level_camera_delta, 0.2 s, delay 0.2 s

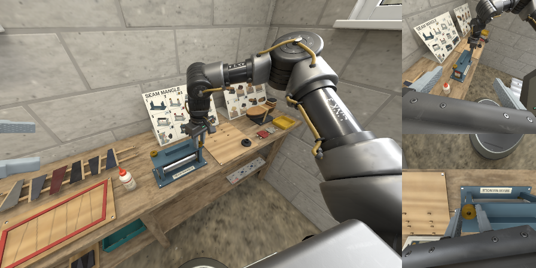R -8 418 430, 0 100 0, -70 0 -71, 29. L -297 160 164, 60 51 62, 71 3 -71, 110. Base. Head -17 40. Camera 1377, 0 65 76, 100 0 0

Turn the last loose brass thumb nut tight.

R501500500500531500471 L500500500 B500500500 E499501
